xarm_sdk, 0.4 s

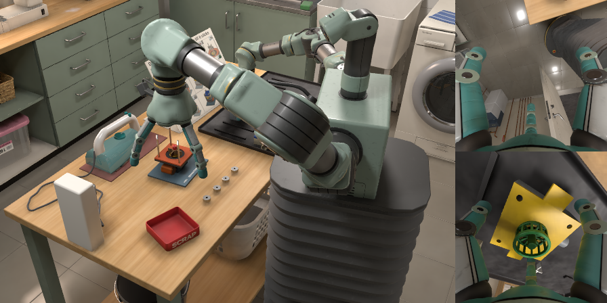R 438 -604 39, 0 0 -100, -16 -99 0, 141, tips 0 -75 147, 70 40 147, -69 40 147. L 347 354 477, 0 0 -100, 0 -100 0, 142, tips 0 82 147, 71 -41 147, -71 -41 147. Base. Camera 12 1121 1060, 23 -79 -57, -96 -28 0
right.set_servo_cartesian([438.2, -604.3, 38.9, 179.9, 0.1, -8.9])
right.set_gripper_position(841)
right.move_thumb(0.0, -75.3, 147.1)
right.move_index(69.7, 39.7, 146.9)
right.move_middle(-68.9, 39.8, 146.9)
left.set_servo_cartesian([347.1, 353.6, 476.8, 180.0, 0.1, 0.0])
left.set_gripper_position(850)
left.move_thumb(0.0, 82.0, 146.6)
left.move_index(71.1, -41.0, 146.5)
left.move_middle(-71.1, -41.0, 146.5)
base.move(0.0, 0.0, 0.0)

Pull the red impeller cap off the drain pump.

right.set_servo_cartesian([438.2, -602.8, 39.4, 179.9, 0.1, -9.0])
right.set_gripper_position(826)
right.move_thumb(0.0, -77.3, 147.1)
right.move_index(66.6, 38.0, 147.0)
right.move_middle(-66.3, 38.6, 147.0)
left.set_servo_cartesian([346.8, 353.9, 476.8, 179.9, 0.0, 0.0])
base.move(-0.1, -0.1, 0.0)
